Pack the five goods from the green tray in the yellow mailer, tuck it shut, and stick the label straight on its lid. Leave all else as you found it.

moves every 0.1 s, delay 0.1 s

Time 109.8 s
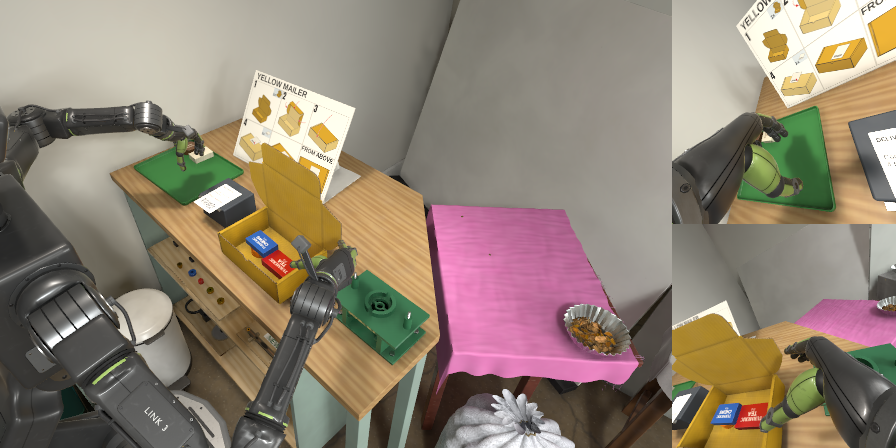C542 R491674420458552575587500549096t515488623i521606624m504606625r487607622l472604602e459671305 L389688537496600505467503406067t515494624i524412625m506412626r490460566l479461560e305643502

L481499551502488500500
L481499551502489500500
L482501550502489501500e513498502
L482503547502490501500e515499502
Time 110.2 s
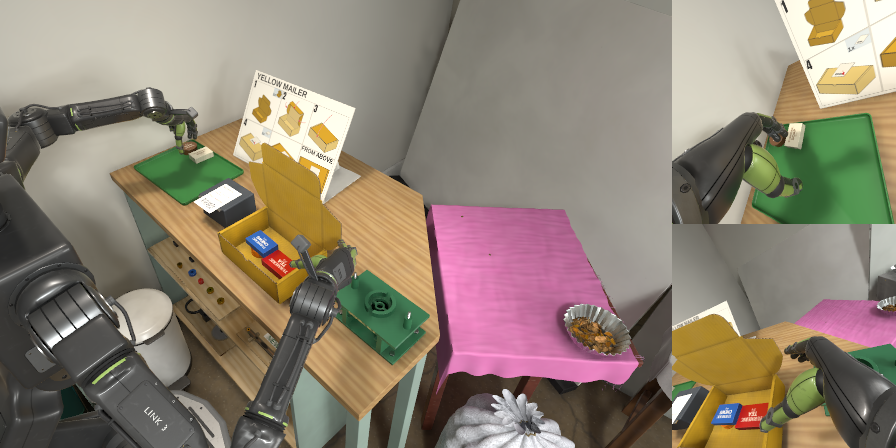C542 R491673420458552575587500549096t515488623i521606624m504606625r487607622l472604602e459671305 L380688560495600506484505401067t515494624i524412625m506412626r490460566l479461560e307643502

L483506545502491500500e517500502
L484510542502492500500
L486510538502494500500
L488511534502495500500
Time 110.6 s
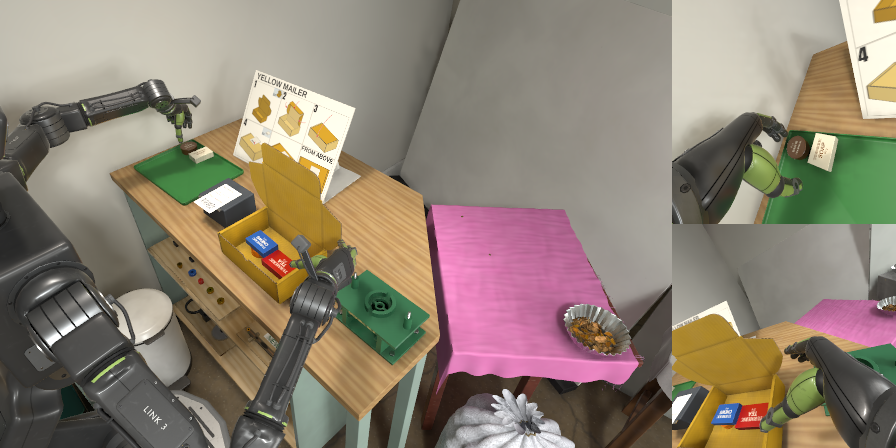C542 R491674420458552575587500549096t515488623i521606624m504606625r487607622l472604602e459670305 L372691580493600507498506400067t515494624i524412625m506412626r490460566l479461560e314643503

L492507524502496500500
L497503511
L499501503
hold
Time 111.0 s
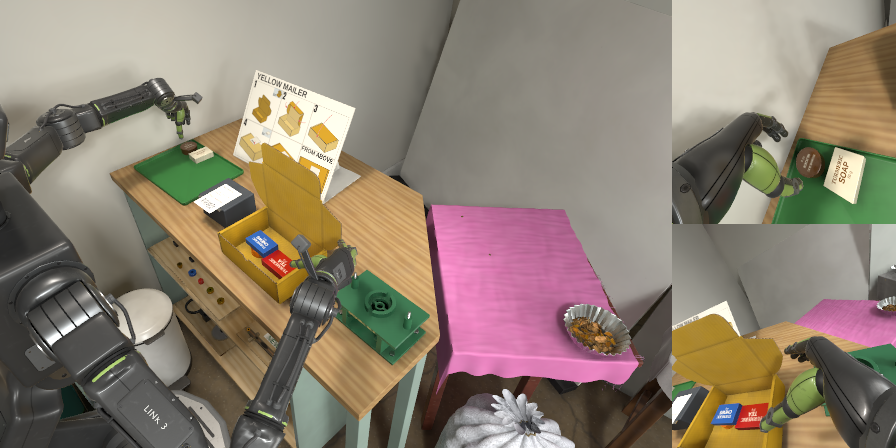C542 R491674420458552575587500549096t515488623i521606624m504606625r487607622l472604602e459670305 L368694591493599507504508400067t515494624i524412625m506412626r490460566l479461560e323645503

hold
hold
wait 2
L500498499
L501498498
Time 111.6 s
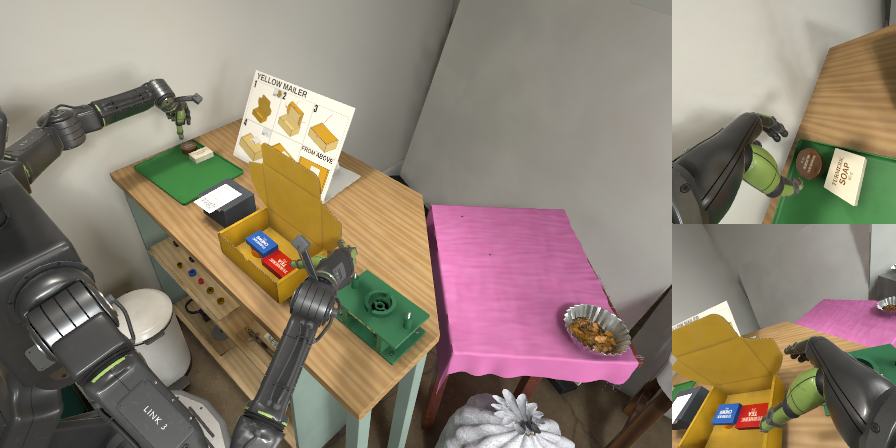C542 R491673420458552575587500549096t515488623i521606624m504606625r487607622l472604602e459670305 L369695591493599508504508400067t515494624i524412625m506412626r490460566l479461560e323645503

hold
hold
hold
L500513500500502500500
L500527500500504500500
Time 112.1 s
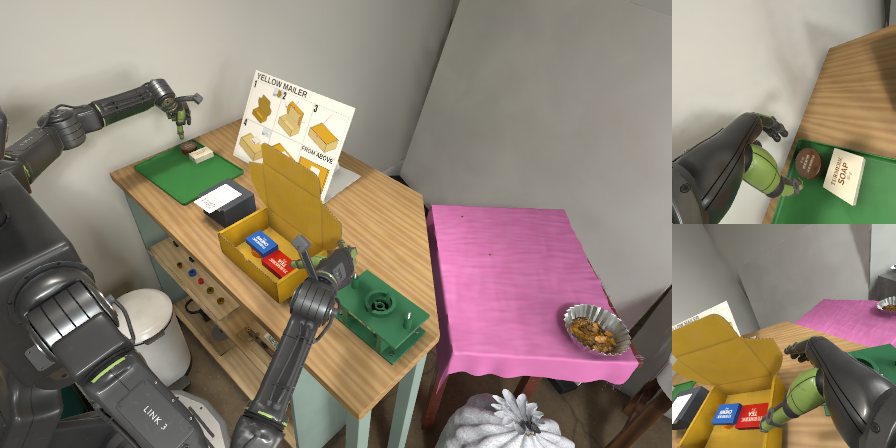C542 R491673420458552575587500549096t515488623i521606624m504606625r487607622l472604602e459670305 L369694591493599508504508400067t515494624i524412625m506412626r490460566l479461560e323645503

L500529499500503500500
L500524499500502500500
L500519499
L499514499
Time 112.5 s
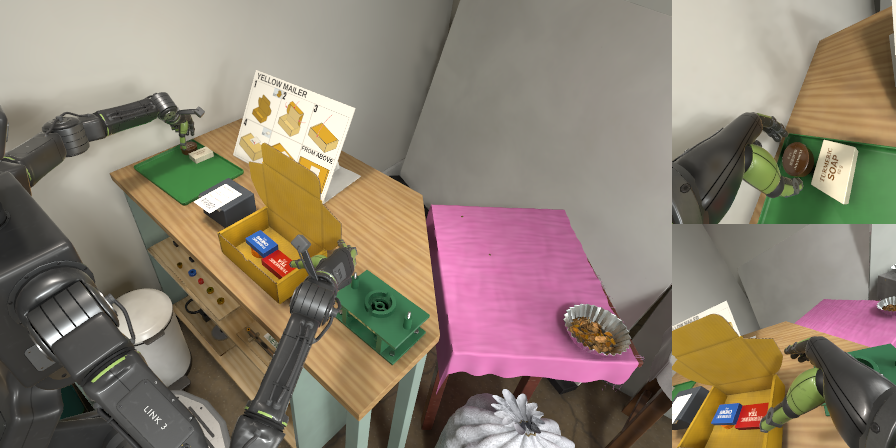C542 R491673420458552575587500549096t515488623i521606624m504606625r487607622l472604602e459670305 L369707591493599508499508400067t515494624i524412625m506412626r490460566l479461560e324650503

L499512499
L499511499
L500507499
L500502500
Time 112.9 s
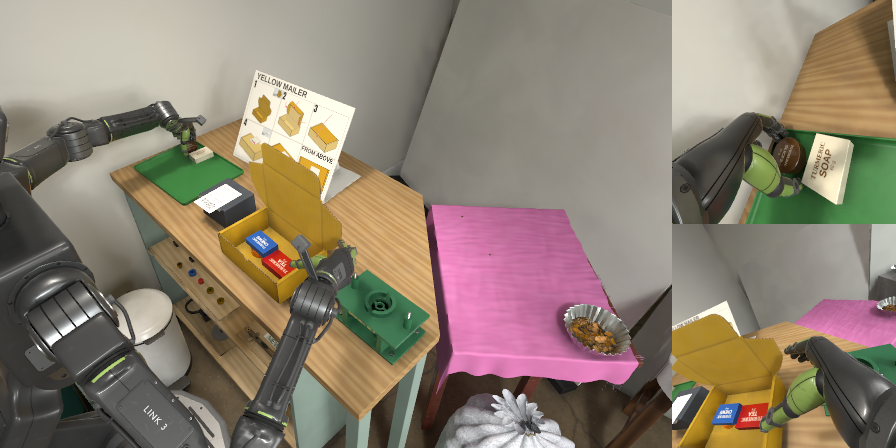C542 R491673420458552575587500549096t515488623i521606624m504606625r487607622l472604602e459670305 L369713591493599508499508400067t515494624i524412625m506412626r490460566l479461560e326653502

hold
hold
L499499499t500494500i500506500m500506500
Lt500488500i500512500m500512500
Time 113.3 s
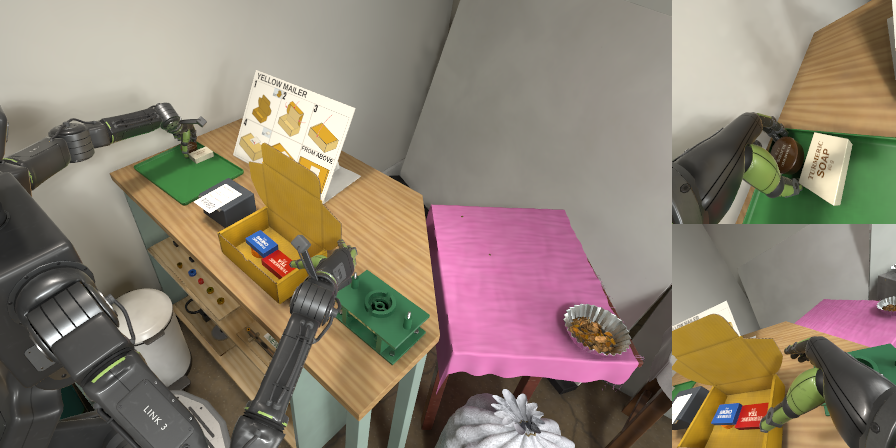C542 R491673420458552575587500549096t515488623i521606624m504606625r487607622l472604602e459670305 L369714591493599508499508400067t515494624i524412625m506412626r490460566l479461560e326654502

Lm500512500
Lt500496500i499501500m500501500r500500499
Lt501491499i499501500m500501499r500500497l500500498
Lt501485498i499504499m500504498l501500497
L500497499t501487498m500506498r500500497
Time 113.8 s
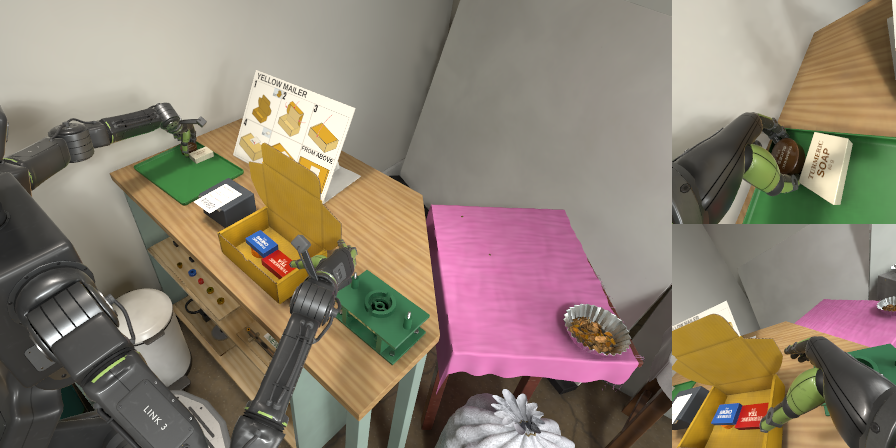C542 R491673420458552575587500549096t515488623i521606624m504606625r487607622l472604602e459670305 L369714591493599508499508400053t515487624i524419626m506418626r490460565l479461559e326654502

L500485499t500486498i499509499m500510498r500500497l501499497
L499471499r500500497
L499459497500503499500m500509499r500500497l500500498e486481504
L501454494500507500500r500500497l500500498e483480503
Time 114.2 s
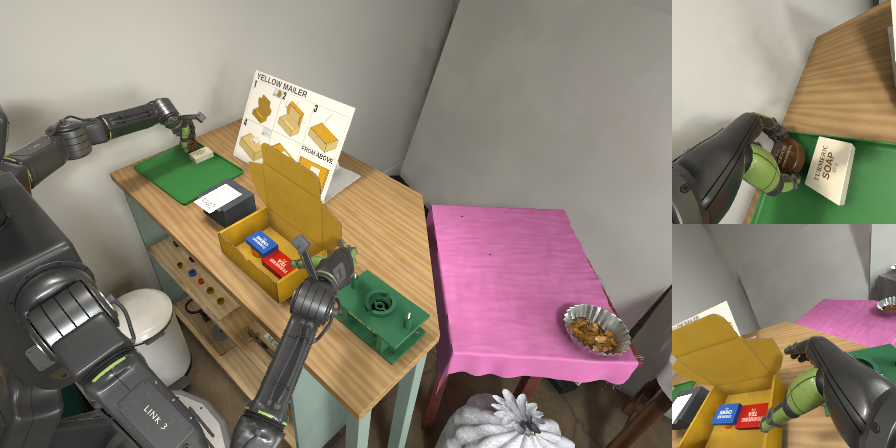C542 R491673420458552575587500549096t515488623i521606624m504606625r487607622l472604602e459670305 L369708591493599508499508400051t515486624i524420625m506419625r490460561l479460555e324651502

L505456483500511500500e476482502
L510463470500513500500r500499498l500499498
L513476458500514500500
L516489450500514500500
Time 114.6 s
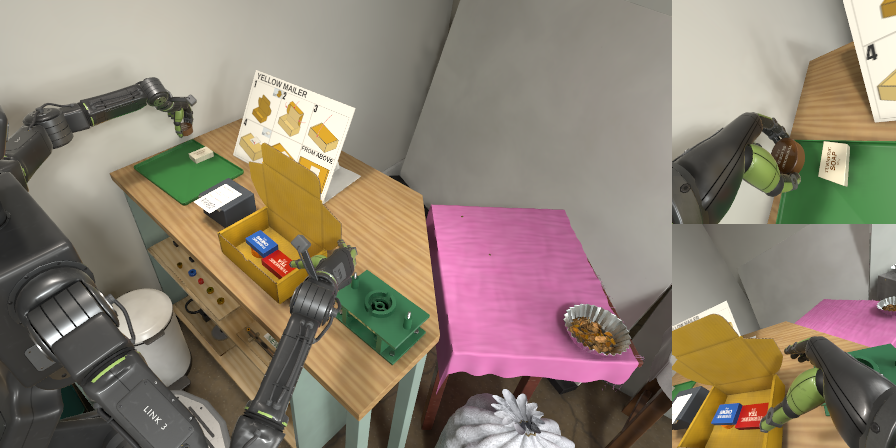C542 R491673420458552575587500549096t515488623i521606624m504606625r487607622l472604602e459670305 L372690584494599510484509402051t515486624i524421625m506420625r491460558l479459553e313643503

L518497447499514500500i500507499r499499499l500499499
L519499445499515500500
L519500446499515500500e484498496
L519500446499514500500t500485498r500499499l500500499e491497498
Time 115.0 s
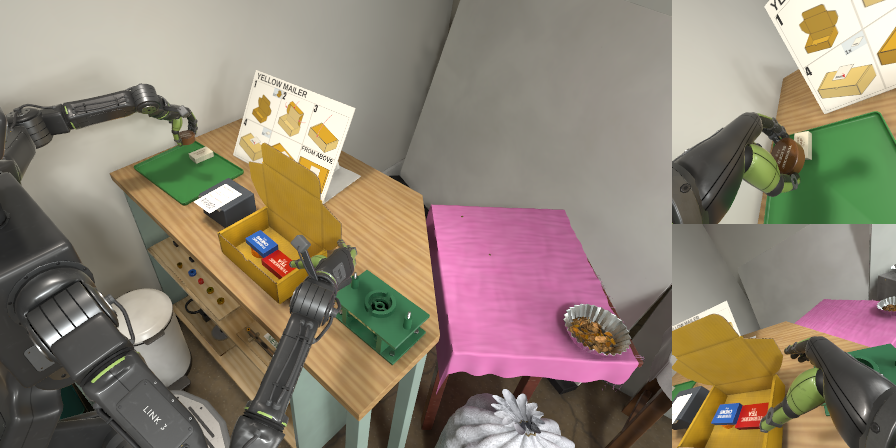C542 R491673420458552575587500549096t515488623i521606624m504606625r487607622l472604602e459670305 L380687562496599511463509407051t515486624i524421625m506420625r490458557l478458552e302643501

L519500447499514500500
L519500445499514500500
L518499446499514500500
L518500447499514500500
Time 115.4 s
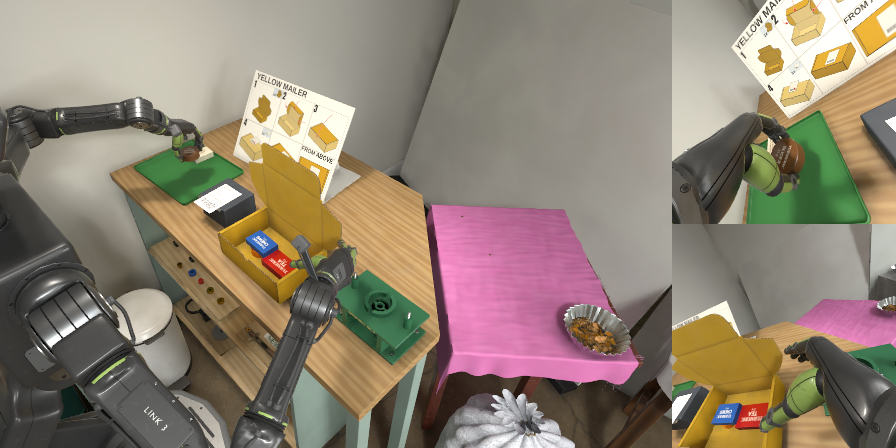C542 R491673420458552575587500549096t515488623i521606624m504606625r487607622l472604602e459671305 L389687538499599512444509417051t514486624i524421625m506420625r490458556l478458551e298643500

L520500447499514500500
L521499448499514500500e514501503
L524499450500513500500e519499505
L527500452500511499500
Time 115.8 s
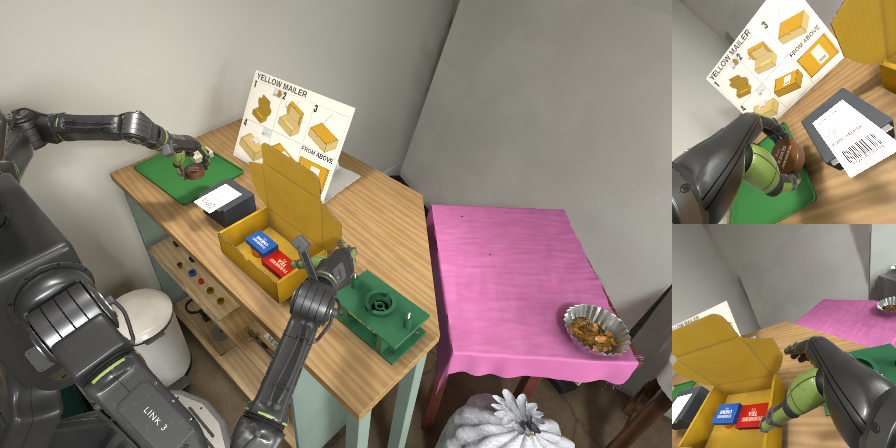C542 R491673420458552575587500549096t515488623i521606624m504606625r487607622l472604602e459670305 L398687515501599511428508431051t514486624i524421625m506420625r490458556l478458551e302644501

L530501454499510500500
L534499457499509500500
L538499459500507500500
L539500462500506500500e551502498
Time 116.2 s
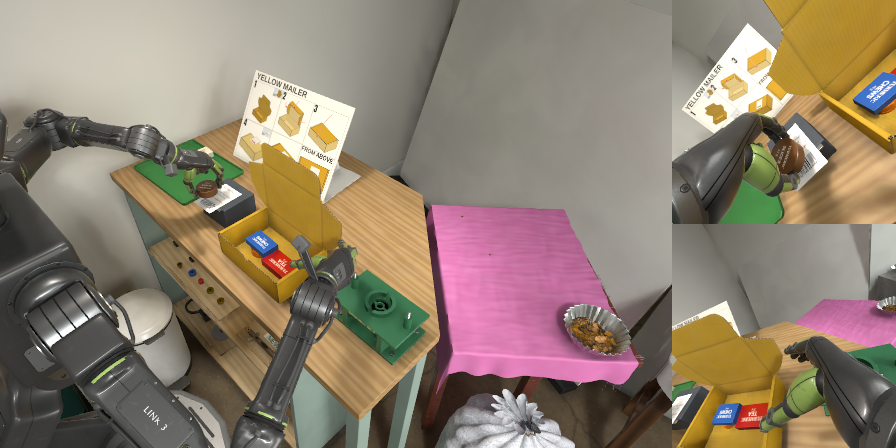C542 R491673420458552575587500549096t515488623i521606624m504606625r487607622l472604602e459670305 L412687495503599510418508443051t514486624i524421625m506420625r490458556l478458551e317646503

L541500463500506499500e550500495
L541499464500505499500
L541499463499505500500
L540500464500505500500
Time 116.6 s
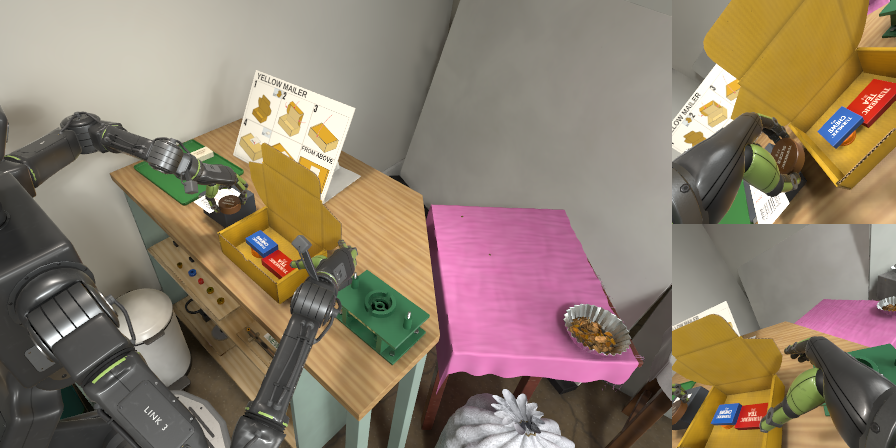C542 R491674420458552575587500549096t515488623i521606624m504606625r487607622l472604602e459670305 L431688478504599510413508451051t514486624i524421625m506420625r490458556l478458551e340647501

L541500464500506499500e547500480
L540501465500505499500e542499479
L537502467500504499500e540501476
L534504470500503499500e537503474
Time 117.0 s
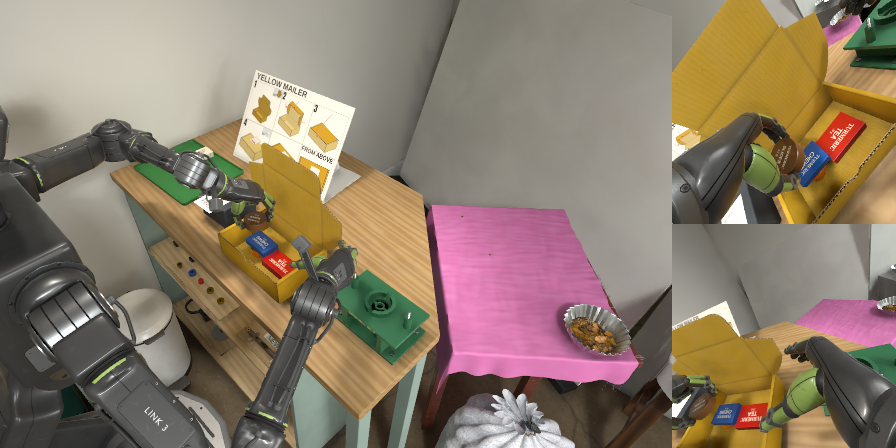C542 R491674420458552575587500549096t515488623i521606624m504606625r487607622l472604602e459670305 L450688462504599510410508458051t514486624i524421625m506420625r490458556l478458551e361647493

L529506474e530504476
L523507479e523505479
L513505488t502485498r500499500e515502486
L505501495e506501494
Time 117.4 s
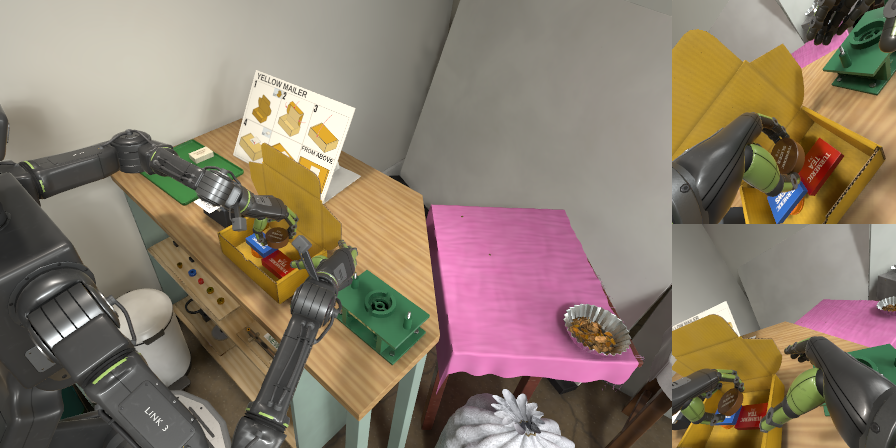C542 R491673420458552575587500549096t515488623i521606624m504606625r487607622l472604602e459670305 L464691450505599510409508460051t514486624i524421625m506420625r490458556l478458551e375648482

hold
L498499500
hold
hold
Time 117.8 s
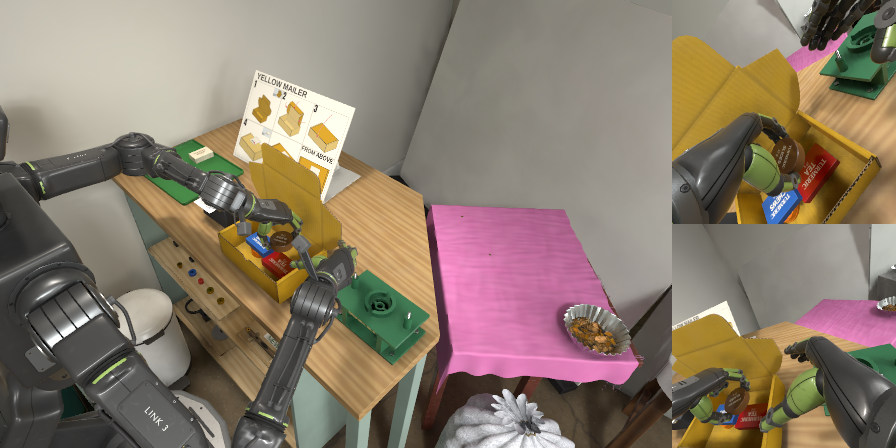C542 R491674420458552575587500549096t515488623i521606624m504606625r487607622l472604602e459670305 L465692449505599510409509460051t515486624i524421625m506420625r490457556l478458551e376649481

hold
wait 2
L497498501
hold
Lt500485498
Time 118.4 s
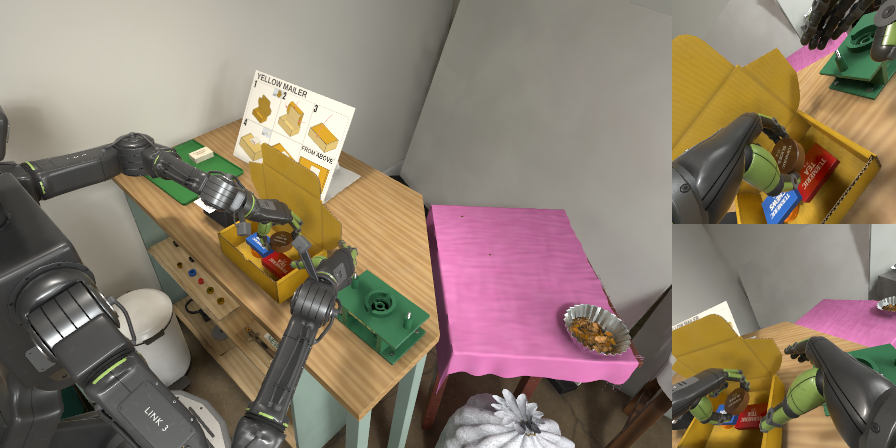C542 R491674420458552575587500549096t515488623i521606624m504606625r487607622l472604602e459670305 L465692449505599510409509460051t515486624i524421625m506420625r490457556l478458551e376649481

hold
hold
L498514499
L497528499
L497531499
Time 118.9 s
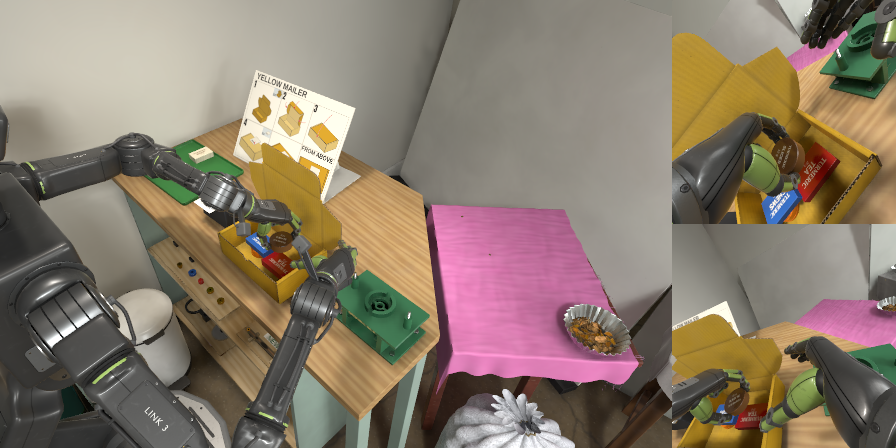C542 R491673420458552575587500549096t515488623i521606624m504606625r487607622l472604602e459670305 L465694449505599510409509460051t515486624i524421625m506420625r490457556l478458551e376650481

L498527500500500500500
L499521500
L499515500e500505498
L499507500
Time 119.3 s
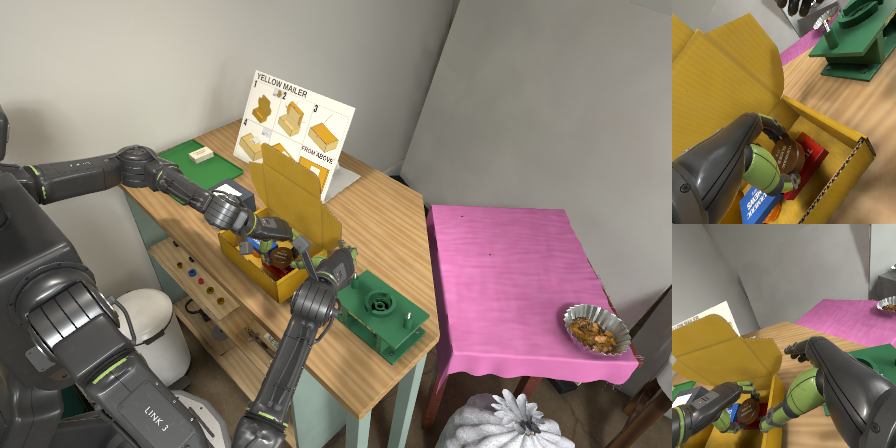C542 R491674420458552575587500549096t515488623i521606624m504606625r487607622l472604602e459670305 L464707449505599509409508460051t515486624i524421625m506420625r490457556l478458551e375657480

L498502500
L498501500
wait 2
Lt500489499i499505500m500506499
Lt500496500i500502500m500502500
Lt500501500i500499500m500499500
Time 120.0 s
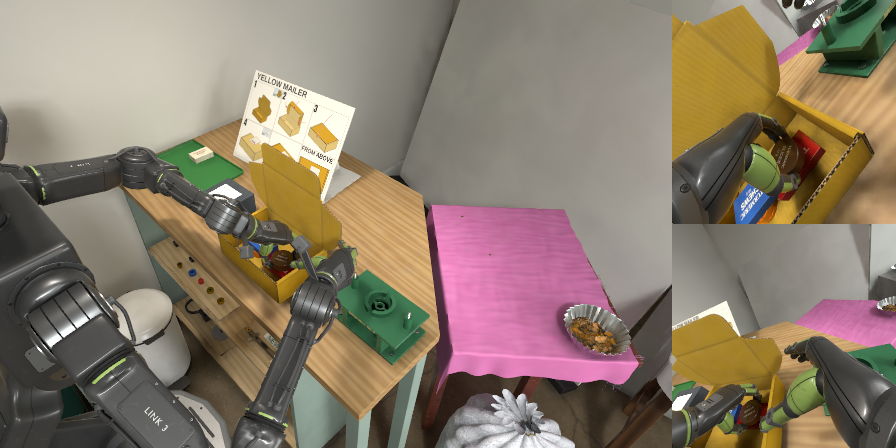C542 R491674420458552575587500549096t515488623i521606624m504606625r487607622l472604602e459670305 L464709449505599510409508460052t515487624i524420625m506419625r490457556l478458551e375657480

Lt500503500i500497500m500497500
Lt500505500i500495500m500495500
Lt500507500i500493500m500494500r500502503l500502504
Li500495500m500496500l500501503
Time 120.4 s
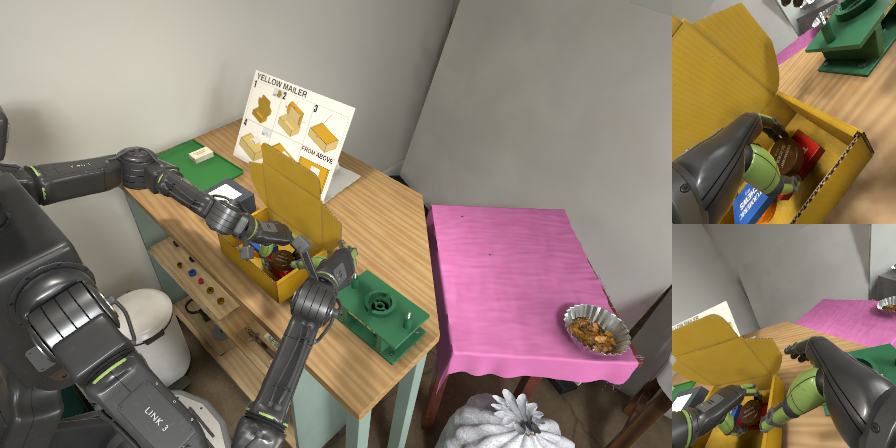C542 R491674420458552575587500549096t515488623i521606624m504606625r487607622l472604602e459670305 L464709449505599510409508460060t514491624i524416625m506415626r490457556l478458551e375658480

Lt501502500r500502507l501502506
Li499500500r500500504l501500503
Lr500500503l500500503
L499496500r500500502l500500502
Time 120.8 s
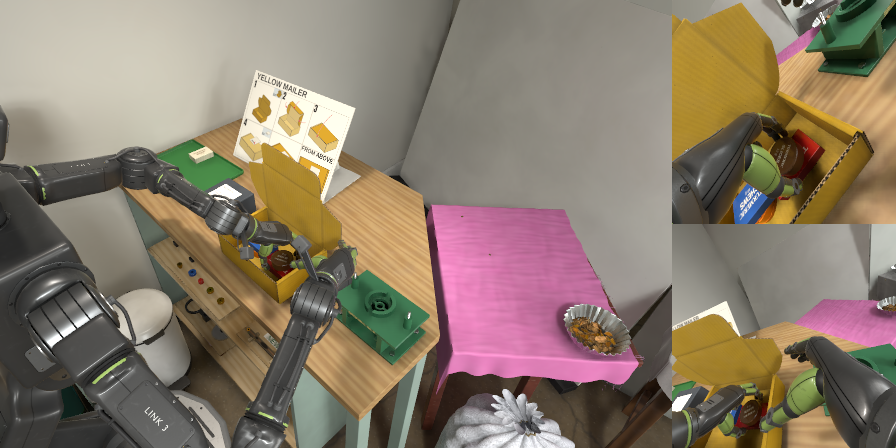C542 R491674420458552575587500549096t515488623i521606624m504606625r487607622l472604602e459670305 L464709449505599510409508460067t515494624i524412625m506412626r490459562l479460557e375658480

L497481499
L495464498r500500502
L491456501500499500500r500500502l501500501
L486457507500498499500e495476511
